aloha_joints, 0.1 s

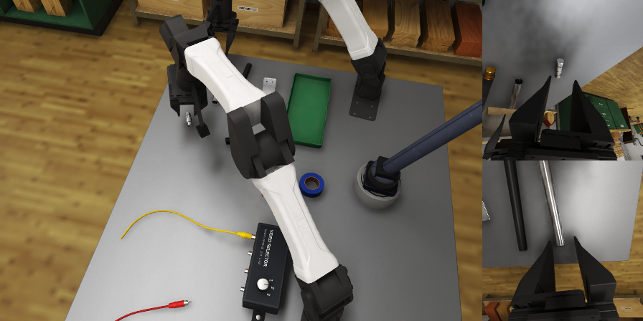R joints -6 41 71 73 75 71, 475 -260 46, -5 26 -96, 98 21 0, 36. L joints 41 56 39 63 92 -21, 480 -41 48, 30 -22 -93, 86 48 16, 36. Camera 163 489 787, 17 -50 -85, -95 -31 0
[0.721, 0.983, 0.673, 1.108, 1.601, -0.373, 0.48, -0.106, 0.707, 1.235, 1.282, 1.314, 1.242, 0.48]

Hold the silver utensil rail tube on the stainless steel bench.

[0.722, 0.990, 0.666, 1.113, 1.604, -0.367, 0.48, -0.106, 0.706, 1.247, 1.270, 1.314, 1.247, 0.48]
